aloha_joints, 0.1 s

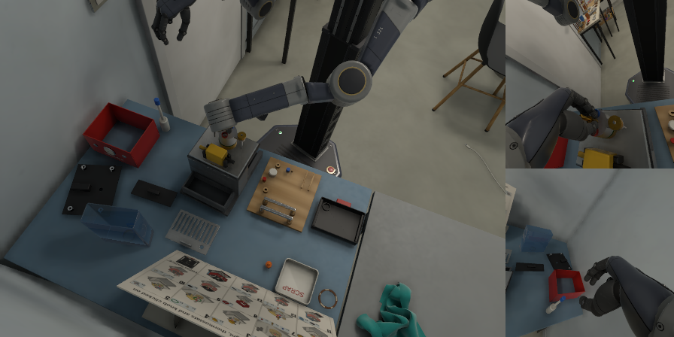R joints 55 13 -49 128 -1 -85 13, 458 -272 411, 25 -7 -97, 93 -25 26, 29, tips 15 24 124, 24 69 126, 7 69 125, -10 40 66, -21 39 60. L joints -1 62 -73 35 97 -84 -105, 483 -31 233, 0 0 -100, 70 71 0, 5, tips 17 -37 124, 24 -55 125, 6 -59 126, -11 -43 56, -22 -41 51. Torso joints 810. Base. Camera 898 404 1068, -38 -30 -88, -67 74 4
[-0.020, 1.078, -1.270, 0.609, 1.689, -1.472, -1.841, 0.05, 0.017, -0.037, 0.124, 0.024, -0.055, 0.125, 0.006, -0.059, 0.126, -0.011, -0.043, 0.056, -0.022, -0.041, 0.051, 0.952, 0.221, -0.860, 2.235, -0.020, -1.489, 0.231, 0.31, 0.015, 0.024, 0.124, 0.024, 0.069, 0.126, 0.007, 0.069, 0.125, -0.010, 0.040, 0.066, -0.021, 0.039, 0.060, 0.810, 0.000, 0.000, 0.000]

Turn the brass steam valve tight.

[-0.025, 1.080, -1.268, 0.603, 1.691, -1.471, -1.841, 0.00, 0.012, -0.047, 0.120, 0.023, -0.051, 0.124, 0.006, -0.053, 0.123, -0.011, -0.043, 0.056, -0.021, -0.041, 0.052, 0.951, 0.221, -0.860, 2.234, -0.020, -1.488, 0.231, 0.30, 0.015, 0.025, 0.124, 0.024, 0.070, 0.125, 0.007, 0.069, 0.126, -0.010, 0.041, 0.066, -0.021, 0.039, 0.060, 0.810, 0.000, 0.000, 0.000]
